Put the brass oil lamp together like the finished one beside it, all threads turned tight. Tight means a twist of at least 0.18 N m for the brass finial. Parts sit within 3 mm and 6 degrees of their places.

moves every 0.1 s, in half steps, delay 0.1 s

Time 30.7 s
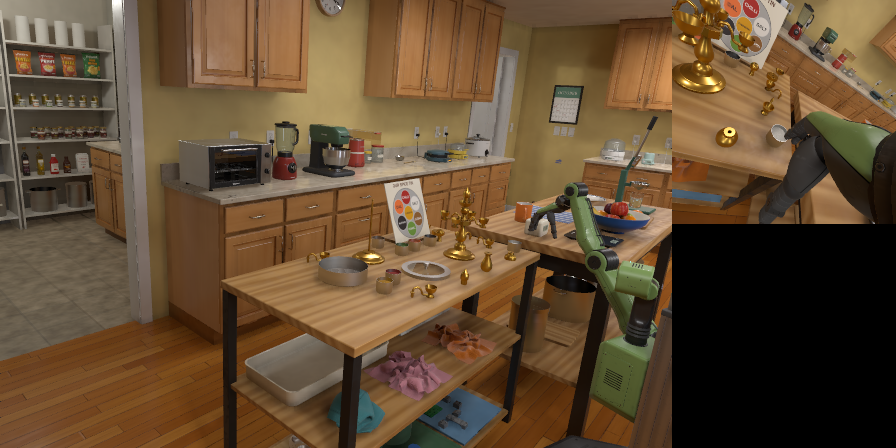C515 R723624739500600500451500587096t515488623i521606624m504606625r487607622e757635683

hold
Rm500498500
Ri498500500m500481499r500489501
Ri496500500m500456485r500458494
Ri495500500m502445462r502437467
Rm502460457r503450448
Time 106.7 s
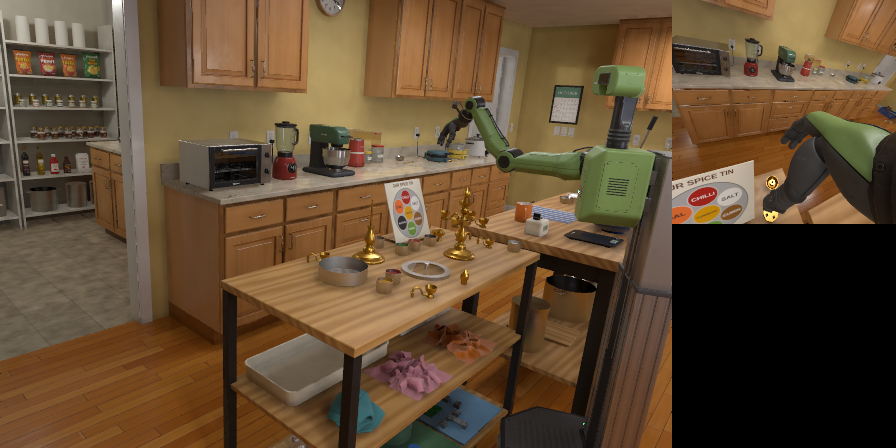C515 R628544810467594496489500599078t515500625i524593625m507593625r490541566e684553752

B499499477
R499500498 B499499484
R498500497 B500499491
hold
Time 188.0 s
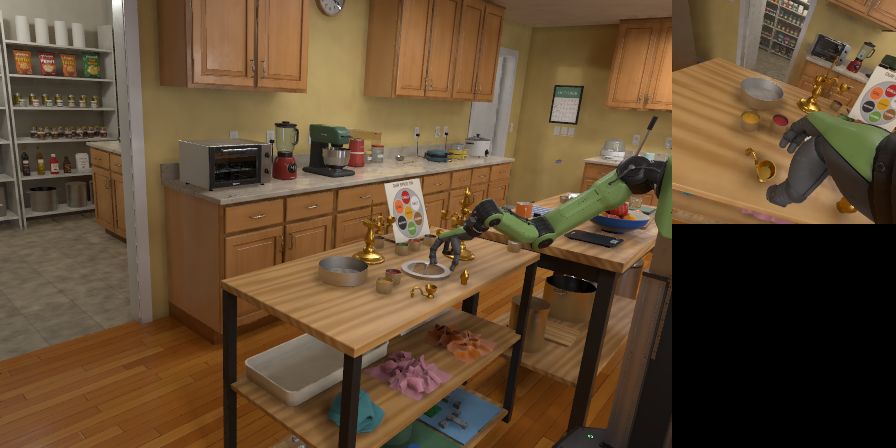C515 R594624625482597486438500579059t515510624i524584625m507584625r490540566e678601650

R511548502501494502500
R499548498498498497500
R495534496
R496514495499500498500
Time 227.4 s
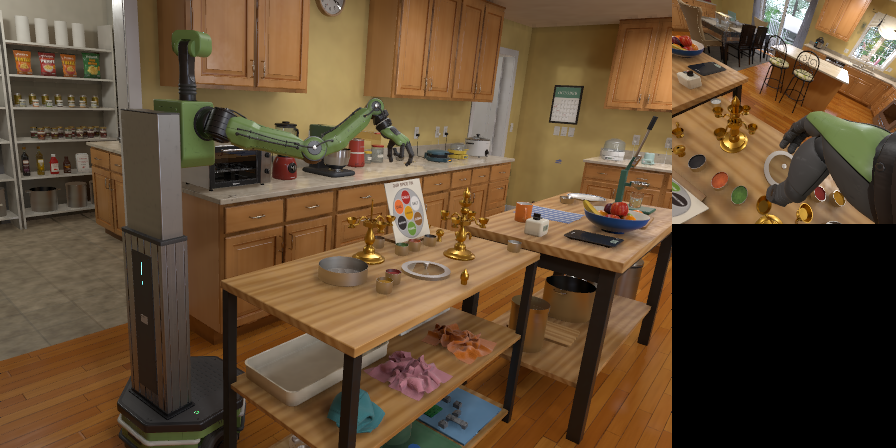C515 R567556728510597522582504443058t515510624i523583625m506583625r490540566e484548708

B568500496
B570500496
B572500496
B573500496
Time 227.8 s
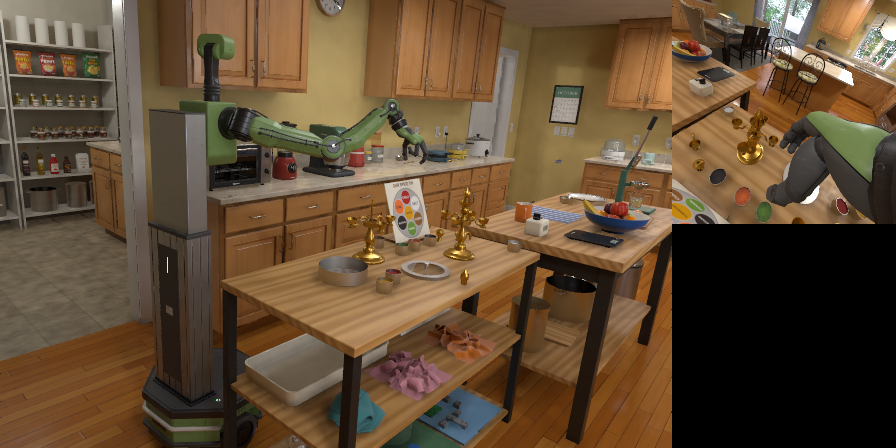C515 R585556748510597522581504442058t515510624i523583625m506583625r490540566e501548729

B574499496
B576499496
B578500497
B578500498
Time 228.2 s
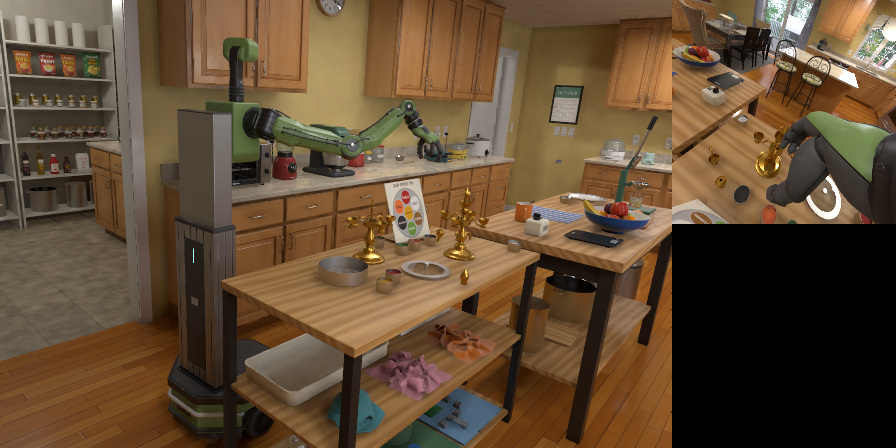C515 R604556768511597521580504440058t515510624i523583625m506583625r490540566e520548751

B579500496
B580499495
B581500496
B581500497
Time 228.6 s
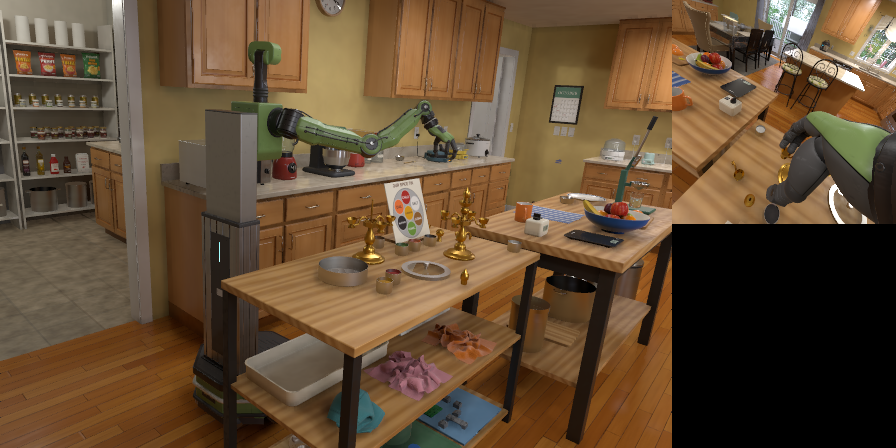C515 R625556792511597521580504440058t515510624i523583625m506583625r490540566e541548775

B581500497
B581500495
B581499495
B581499496
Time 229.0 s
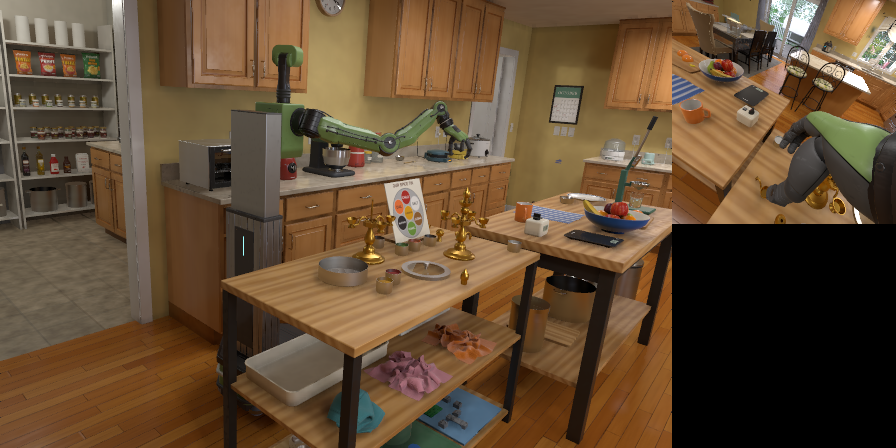C515 R647556815511597521579504439058t515510624i523583625m506583625r490540566e563548799

B580500497
B579500498
B579500496
B577499495
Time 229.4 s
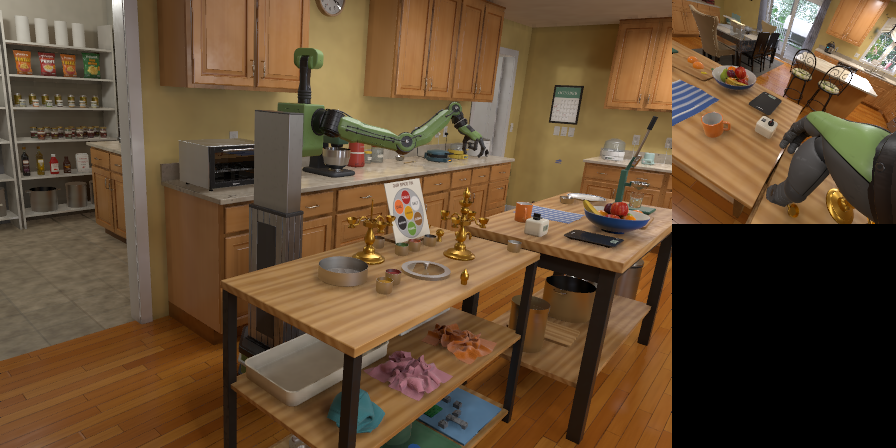C515 R669556837511597521579504438058t515510624i523583625m506583625r490540566e585548822

B576500496
B575500497
B574500497
B572500496
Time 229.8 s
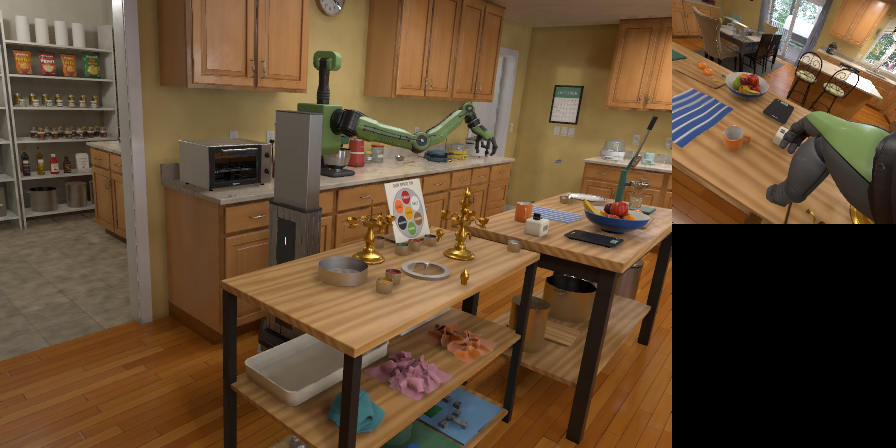C515 R691556858511597521578504437058t515510624i523583625m506583625r490540566e606548844

B570500496
B568500497
B566500496
B564500496
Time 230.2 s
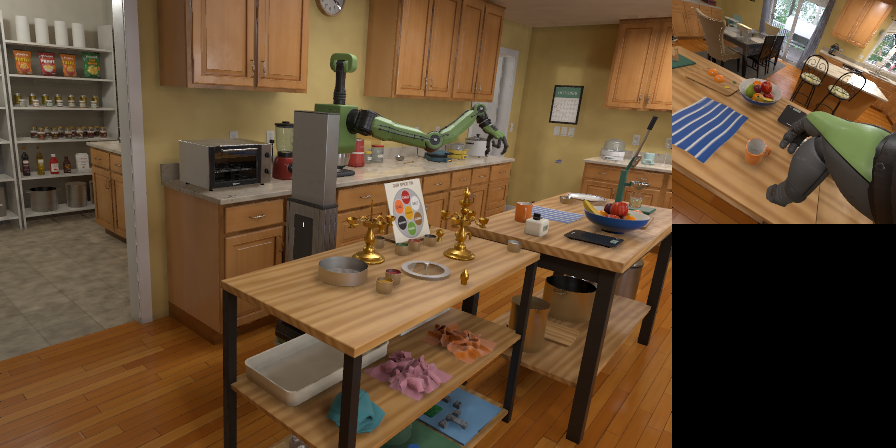C515 R710556878511597521577504437058t515510624i523583625m506583625r490540566e625548865

B561500496
B558500497
B556500497
B554500497
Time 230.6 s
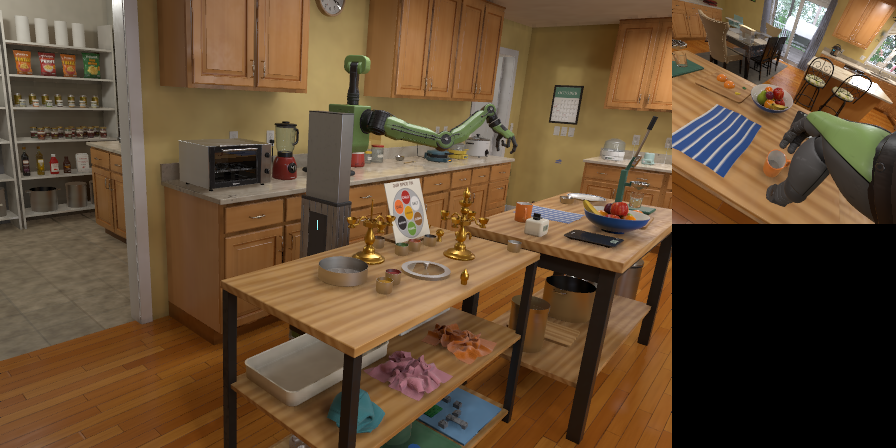C515 R728556895512597521577504436058t515510624i523583625m506583625r490540566e643548882

B551500497
B548500498
B544500498
B542500498
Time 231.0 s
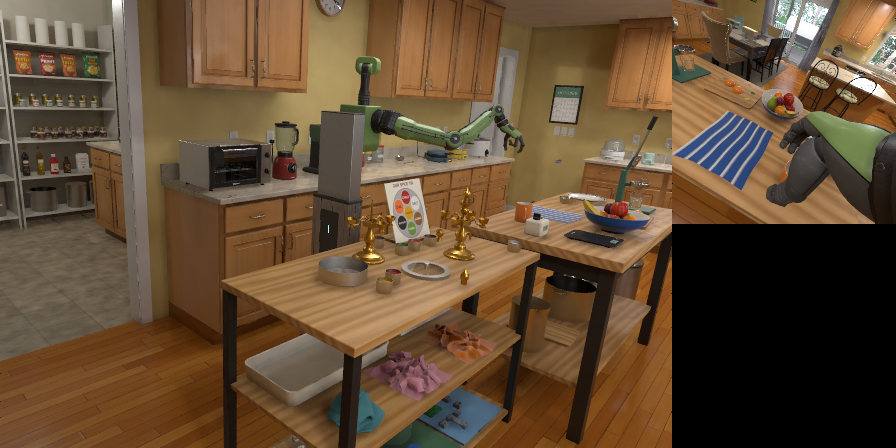C515 R743556909512597521576504435058t515510624i523583625m506583625r490540566e657548897

B538500498
B535500498
B531500498
B528500498
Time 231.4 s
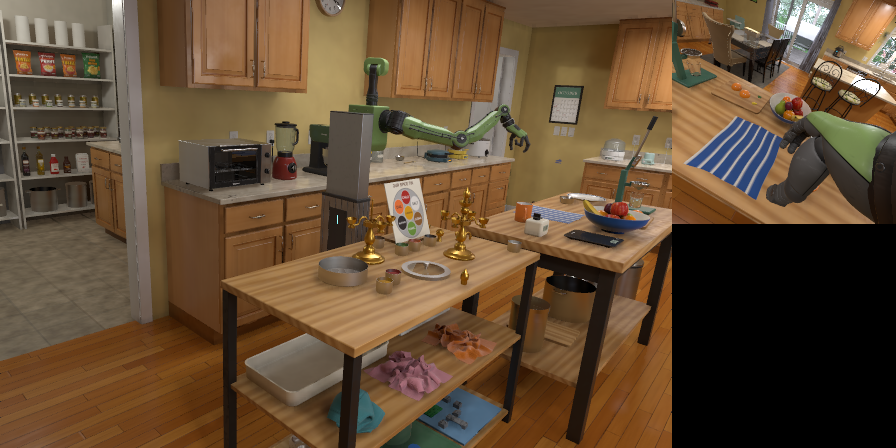C515 R754556919512597520576504435058t515510624i523583625m506583625r490540566e668548908

B525500498
B521500499
B517500499
B514500500
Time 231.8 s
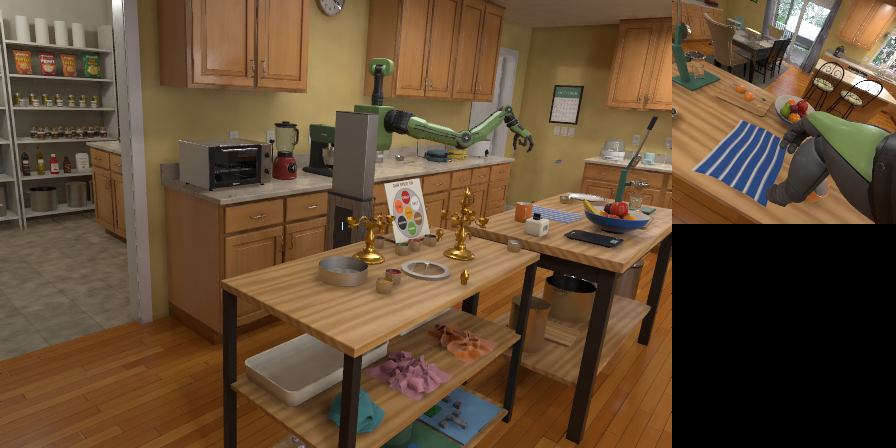C515 R761556926512597520575504435058t515510624i523583625m506583625r490540566e676548914

B510500500
B506500500
hold
hold
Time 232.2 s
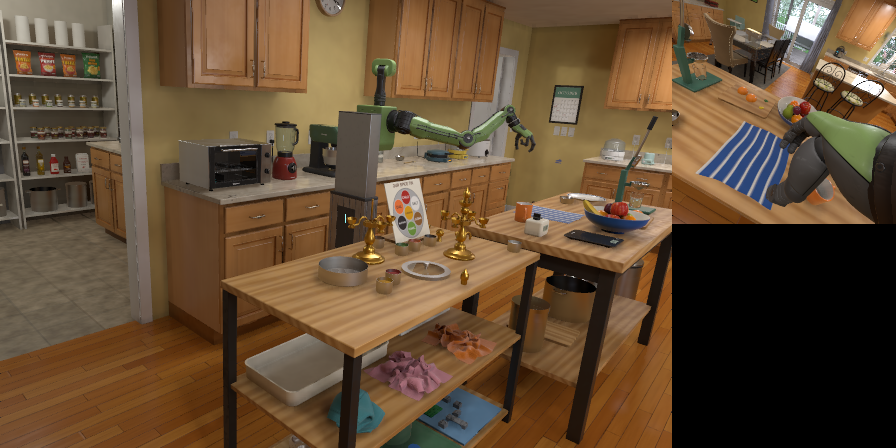C515 R764556929512597520575504434058t515510624i523583625m506583625r490540566e679548917

hold
hold
hold
B500500499
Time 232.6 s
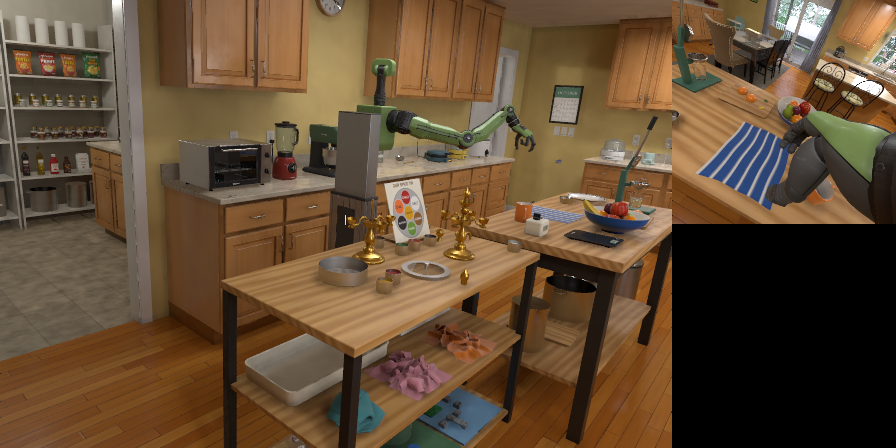C515 R764556928512597520575504434058t515510624i523583625m506583625r490540566e679548917

B502500495
B504500487
B507500476
R502500499 B511500465
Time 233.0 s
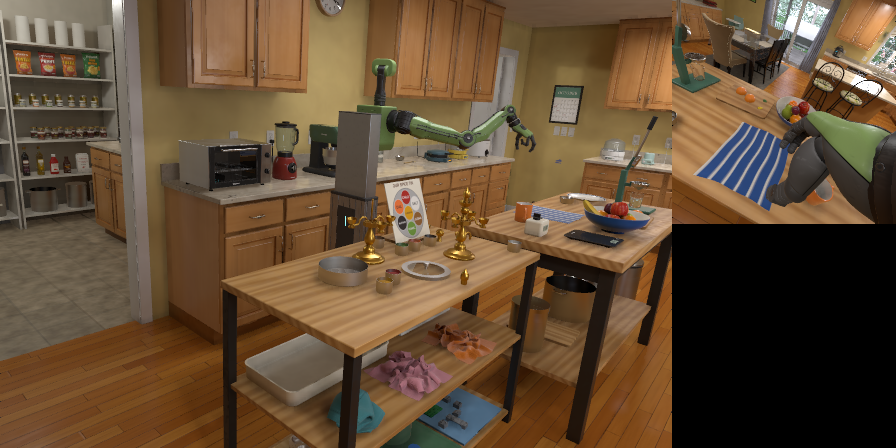C515 R764556926513597520574504433058t515510624i523583625m506583625r490540566e679548916

R502500496 B514499456
B517499447
B519499440
R499500498 B521499433
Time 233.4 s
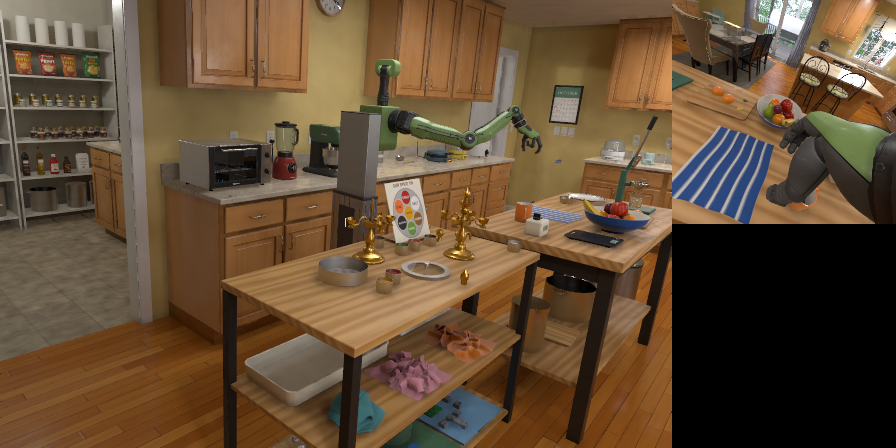C515 R765556904515597518566504425058t515510624i523583625m506583625r490540566e679548905

R499500498 B522498427
B524498422
R498500497500500500500 B526498419
B527498417
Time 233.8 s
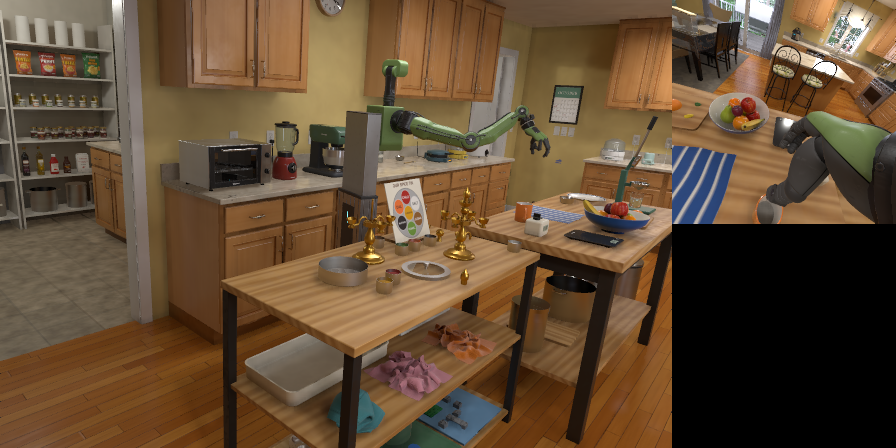C515 R761556867518597515549504413058t515510624i523583625m506583625r490540566e677548885

B527498415
B527498414
B526498415
B526498418
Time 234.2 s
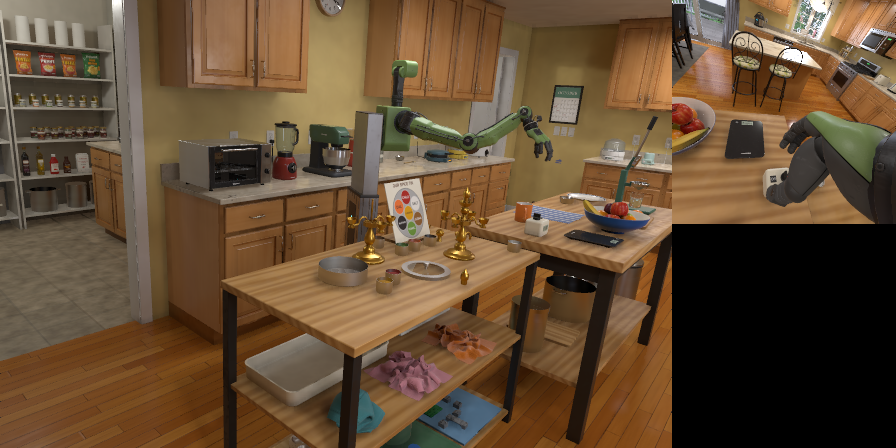C515 R747556826521597510527504404058t515510624i523583625m506583625r490540566e670548864

B525498422
B523498427
B521498432
R498498501 B519498440
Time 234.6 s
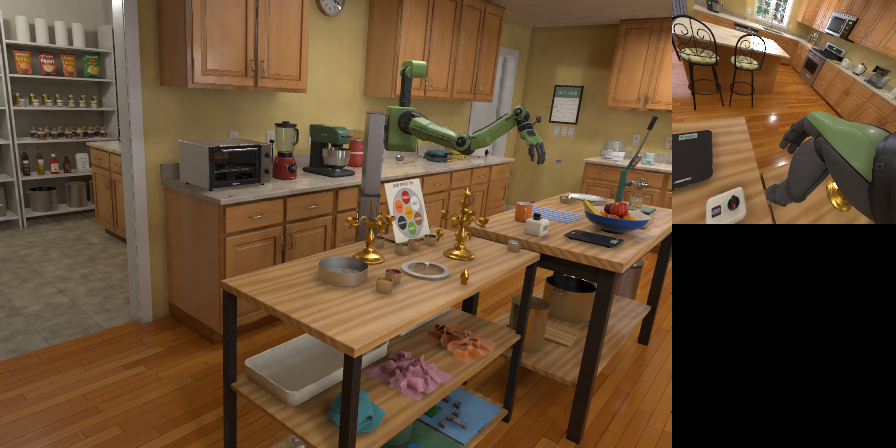C515 R725556791523597505504504400058t515510624i523583625m506583625r490540566e658548846

R498498501 B517499447
B514499456
R502500503 B511499465
B508499474
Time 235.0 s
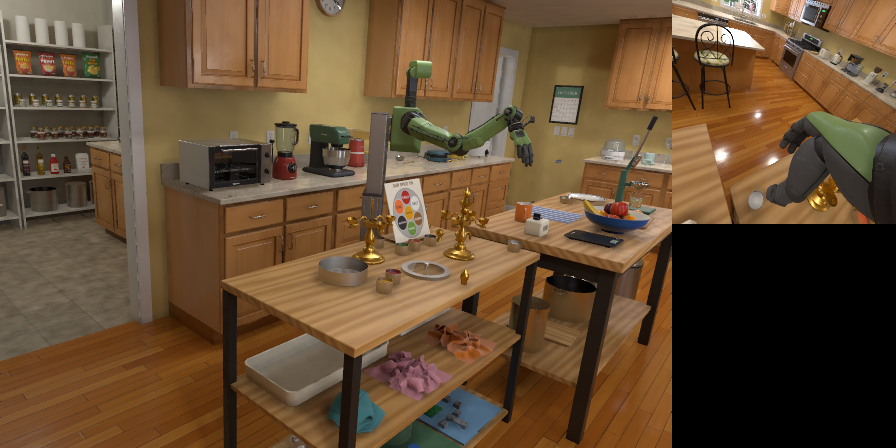C515 R705556771523597502489504401058t515510624i523583625m506583625r490540566e648548835

R501500504 B505499484
R501498504
hold
hold
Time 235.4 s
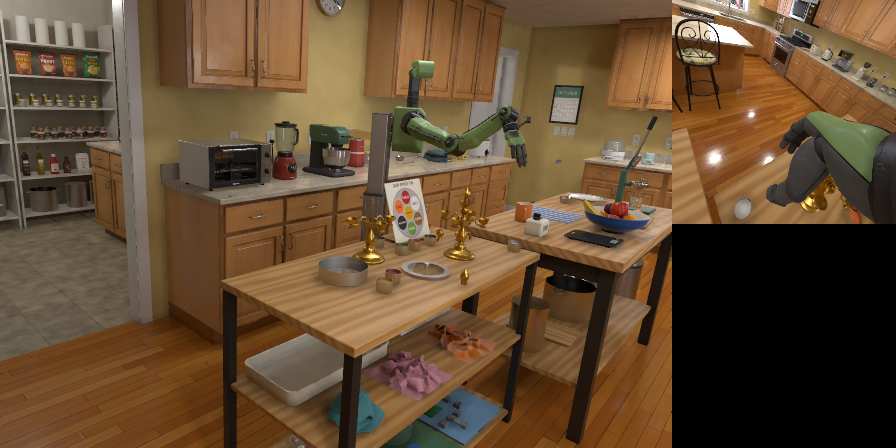C515 R698556765524597500483504401058t515510624i523583625m506583625r490540566e645548832

hold
hold
B500500500
B500500495
B500500484
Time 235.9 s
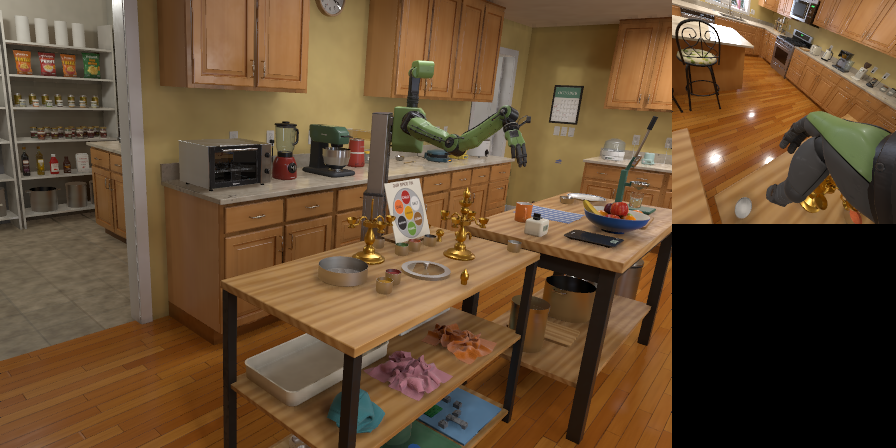C515 R699556765524597500484504401058t515510624i523583625m506583625r490540566e645548832

B500500467
R496498498 B500500451
B500500438
R495498496 B500500430
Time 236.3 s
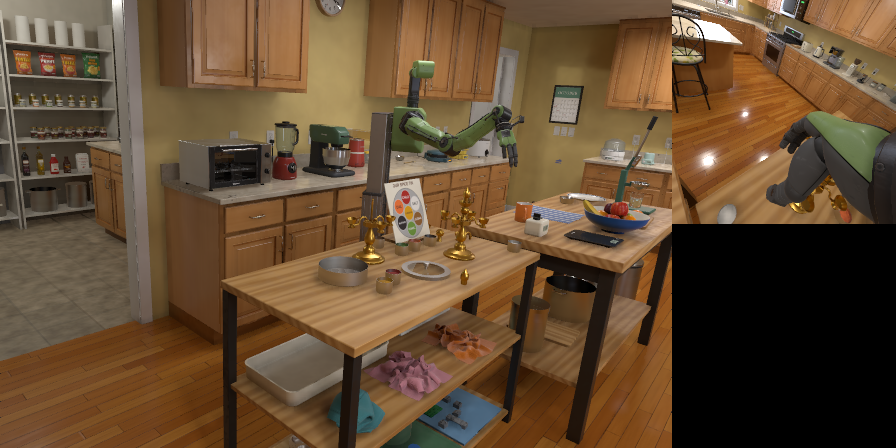C515 R684556758523597498476504403058t515510624i523583625m506583625r490540566e635548829

B500500426
B500500427
B500500432
R501500502 B500500442
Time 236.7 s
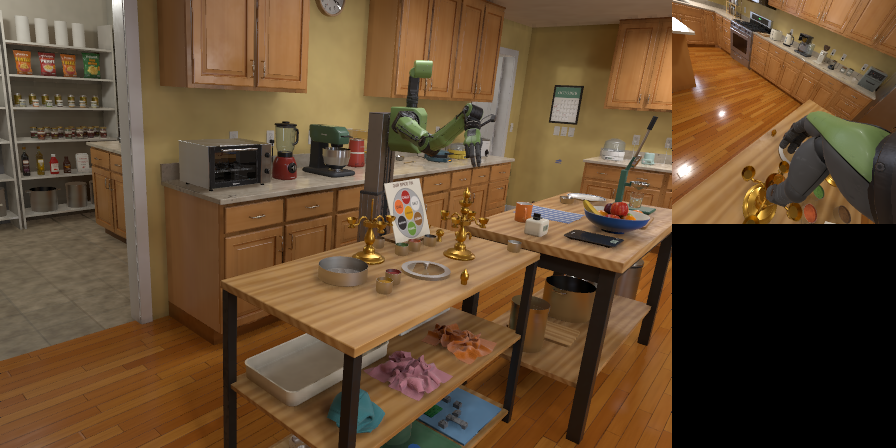C515 R642556743523597494456504410058t515510624i523583625m506583625r490540566e609548823

B499500454
R504500502 B499500469
B499500486
R507500502
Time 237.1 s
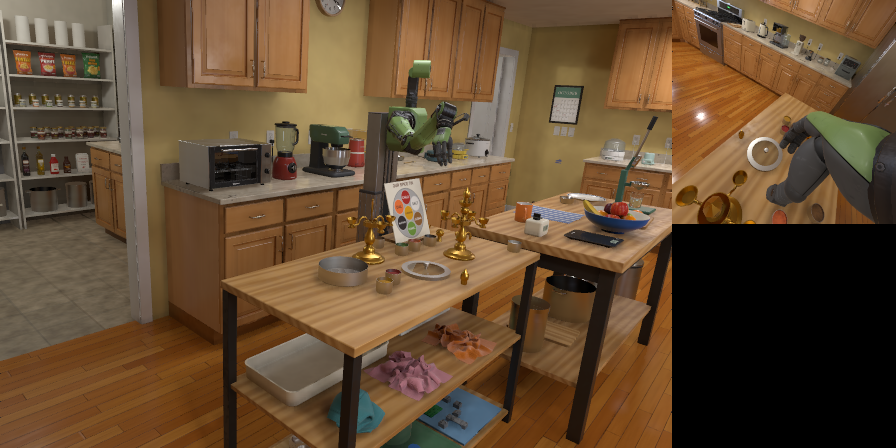C515 R612556739522597491444505417058t515510624i523583625m506583625r490540566e592548822

hold
hold
R498500501
hold
